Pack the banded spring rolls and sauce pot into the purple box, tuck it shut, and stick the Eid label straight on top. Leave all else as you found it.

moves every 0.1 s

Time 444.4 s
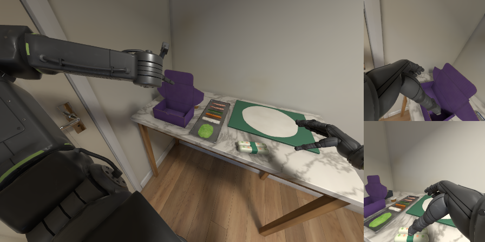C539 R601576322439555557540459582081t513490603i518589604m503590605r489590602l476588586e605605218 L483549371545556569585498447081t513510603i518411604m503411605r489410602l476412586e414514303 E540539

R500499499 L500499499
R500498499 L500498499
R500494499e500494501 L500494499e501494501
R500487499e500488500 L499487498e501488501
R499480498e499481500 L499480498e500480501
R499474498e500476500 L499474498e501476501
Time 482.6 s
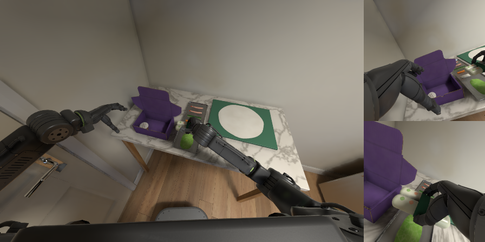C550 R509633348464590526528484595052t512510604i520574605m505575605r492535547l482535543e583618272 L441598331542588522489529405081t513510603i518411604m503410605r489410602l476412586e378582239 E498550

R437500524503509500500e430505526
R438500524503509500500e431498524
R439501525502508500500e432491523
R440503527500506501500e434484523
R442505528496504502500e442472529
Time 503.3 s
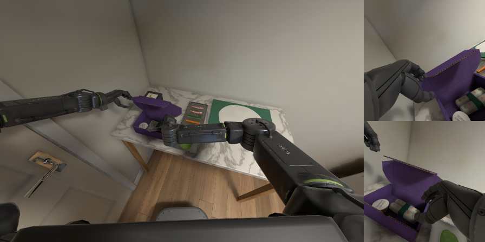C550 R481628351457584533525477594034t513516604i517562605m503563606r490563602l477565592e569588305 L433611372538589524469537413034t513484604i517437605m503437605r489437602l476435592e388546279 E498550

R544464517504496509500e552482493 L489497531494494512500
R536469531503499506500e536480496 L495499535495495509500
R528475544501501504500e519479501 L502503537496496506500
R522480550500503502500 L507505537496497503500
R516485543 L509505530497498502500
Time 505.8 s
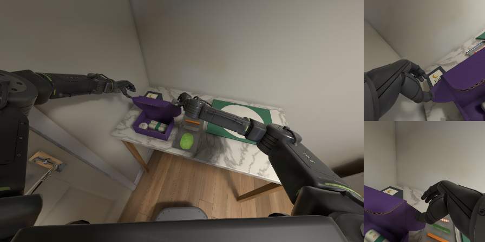C550 R499614374450579536528476593034t513516604i517562605m503563606r490563602l477565592e581590300 L431614394524595518472524407034t513484604i517437605m503437605r489437602l476435592e409544299 E498550

R500525502 L503525502500501500500e503530506
R500527501 L503526502e505529505
R501524500 L502524500e503527504
R501517499e497506497 L501517499e502522502
R501512498e496507497 L501511498e501516501
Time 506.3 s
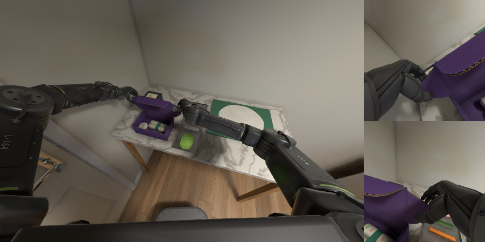C550 R499625374450579536528476593034t513516604i517562605m503563606r490563602l477565592e580595298 L432624395524596517471524407034t513484604i517437605m503437605r489437602l476435592e410554299 E498550

L501505498e502510501
L501502498
hold
hold
Rt500505500i500495500m500494500r500495500l500495500 Lt499495500i500504500m500505500r500504500l500506500
hold
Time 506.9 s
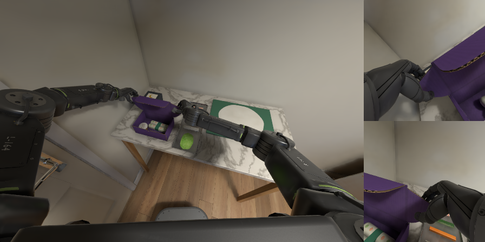C550 R498626374450579536528476593029t513518604i517560605m503560606r490560602l477562592e579596297 L432626395524595518471524407030t513482604i517439605m503439605r489439602l476438592e410557299 E498550

Rt500505500i500495500m500494500r500495500l500495500 Li500505500m500505500r500504500l500506500
Rt500504500i500495500m500494500r500495500l500495500 Lt500496500i500504500m500505500r500504500l500505500
Rt500504500i501495500m500494500r500495500l500495500 Lt500496500i500504500m500505500r500504500l500505500
Rt500504500i501495500m500494500r500495500l500495500 Lt500496500i500505500m500505500r500504500l500505500
Rt500504500i500495500m500494500r500495500l500495500 Lt500496500i500505500m500505500r500504500l500505500
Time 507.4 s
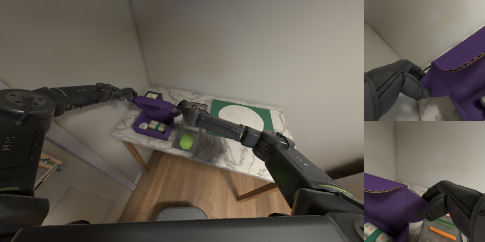C550 R498626374450579536528476593015t513524604i518552605m503551606r490553602l477555592e579596297 L432626395524595518471524407017t512476604i517446605m503447605r489445602l476446592e410557300 E498550

Rt500504500i500495500m500494500r500495500l500495500 Lt500496500i500505500m500505500r500504500l500505500
Rt500504500i500495500m500494499r500495500l500495500 Lt500496500i500505500m500505500r500504500l500505500
Rt500505500i500495500m500494499r500495500l500495500 Lt500496500i500505500m500505500r500504500l500505500
Rt500505500i500494500r500495500l500495500 Lt500496500i500505500m500505500r500504500l500505500
Rt499505500i500494500r500495500l500495500 Lt500496500i500505500m500505500r500504500l500505500
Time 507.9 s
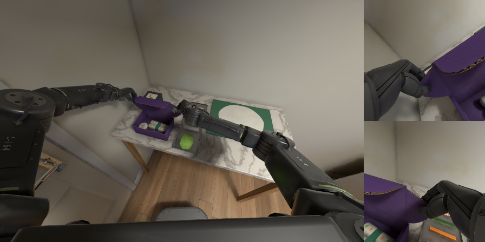C550 R498626374450579536528476593002t513530605i518546606m503543605r490546602l477548592e579596297 L432626395524595518471524407005t513471604i517453605m503454606r489450602l476453592e410557299 E498550

Rt499505500m501499500l500496500 Lt500495500i500505500m500505500r500504500
Rt500505498i499496498m501499499r500494500l500493500 Lt500495500i500504500r500504500
Rt501512495i499494497m501497498l500495500 Lt500496499i500503499m500502499r500508500l501504500
Rt502518492i499491496m500495498 Lt501489495i500505497m501503497r500508500
Rt502519492i499492496 Lt502483492i499508496m501504497
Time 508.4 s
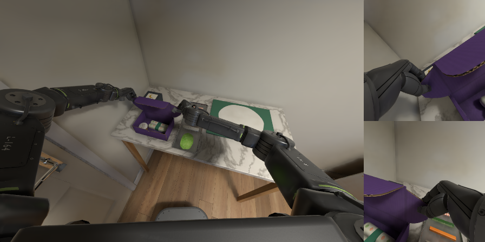C550 R498626374450579536528476593000t513531604i518542605m504541604r489539603l477540592e579596298 L432626395524595518471524407000t513469605i518457605m503457605r488458603l477459592e410557300 E498550

Ri499492496m500497499r501497498 Lt502481492i499508496r501503499
R501500498500502500500i499492496 L501499498500498500500m500504498r502504498
R500500498500504500500t502518493 L500498497500496499500r502505498
R499499496500508501500 L500498496499492499500i500509496r501504498
R498499494499513501500r500499499 L500498494498487498500
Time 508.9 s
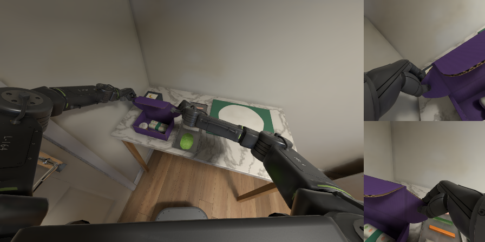C550 R498626374451579538532476592000t513531604i517542605m504541605r490539602l477540592e578597297 L432626394524595518475524406000t513468604i517457605m503457605r489459603l477460592e409555299 E498550

R497499493499517501500 L501499493498484498500
R496499493499518501500 L501498493498484497500
R496500493499517501500 L502498493499484497500
R495499493499515501500e478504502 L502498492498485498500
R491497493499513501500i500493497e475508499 L502499491498487498500
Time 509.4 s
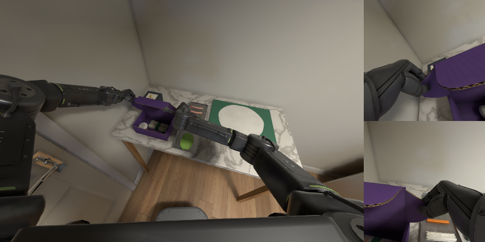C550 R497626371461579547556479580000t512531604i517542605m503541605r489540602l477540592e570601297 L432626392522595522501522402000t512468604i518457605m503457605r489458603l477460592e410548299 E498550

R480490493501509503500e451537474 L503499491497488498500e499495499
R489497493499512502500e431558447 L504499490497488496500i498508497r502506497e495499497
R494504491497516502500e428550445 L508499486496488493500e492501495
R496509490496517501500e435527458 L509499483496488492500t502485494i499513495r501502499e490502493
R491504491497513502500e450509475 L509499485497491493500
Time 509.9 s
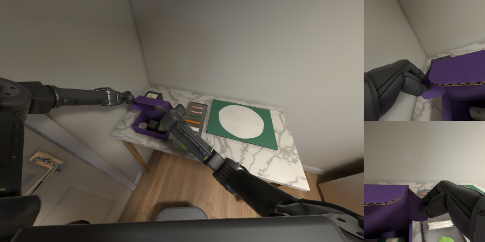C550 R493626369469580551571484568000t513531604i517543606m504541605r490538601l477540592e546617281 L433626387525594522521516404000t513466604i518454606m503458605r490462601l477460592e406546297 E498550

R491501494498508502500e464502485 L508500489498494495500r499500500
R494500497499504501500e480499493 Li498512495m500502500
L506499496
L505499498500501499500
Rt499518493i500490496m500500499 Lt500486494i499515494r501501500
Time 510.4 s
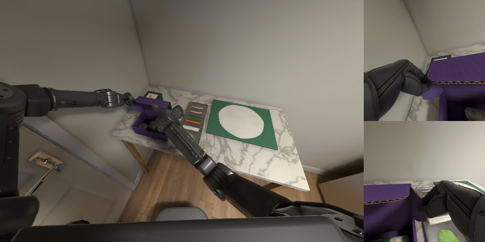C550 R491626368471580552575486564000t515531604i517544606m504539604r490538601l477540592e537618277 L434626385528594521526514404000t514466604i517453606m503458605r489461601l477460592e404547295 E498550

hold
Rt499512496i500493498m500499500 L504498498t500491496i500510496m500501499r500501500
R499499499501498499500t500503499i499499500m500500501 L504498498500501501500t500498499i501502499m500501500r499500500e501502501
R500499500501497498500t500499500i499501500m500501501r500501500l500501500e506499505 L503498499501503503500t500501500i501499500m500499500r499498500l500499500e499505500
R502499500502495497500t500498500i499501500m500502500r500502500l500502500 L503498499502504506500t500501500i500499500m500498500r500497500l500498500
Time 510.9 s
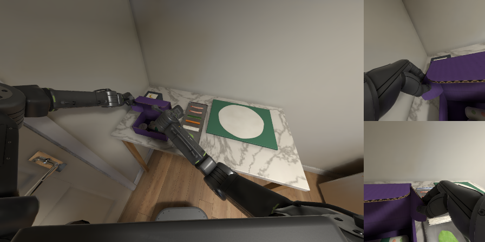C550 R491626368471580552574485565000t515530605i517546606m504540604r490538601l477540592e538618277 L434626385527594521525515404000t514467604i517451606m503458605r489462601l477460592e404547295 E498550

R504498500502493496500t500498500i499501500m500503500r500503500l500503500e517499508 L503498500503506508500t500502500i500498500m500497500r500496500l500497500e497509498
R505498499502491495500t500498500i499503501m500503500r500503500l500503500e520499508 L503498500504507509500t500503500i500498500m500497500l500497500
R505498499502491494500t499494500i500511501m500509501r500510501l500508500e522498510 L501498500504507509500t500507500i500494499m500490500r499490500l500491500e494514496
R506498498502491493500t498489500i500516498m500513501r500513501l499517500e520498508 L498498499506507507500t499512500i501490498m500486499r500487501l500486500
R508498497503492491500t498485499i501522495m500516500r500521501l499517500e516500503 L495499499507508505500t499516501i501484498m500480499r500484501l499481500
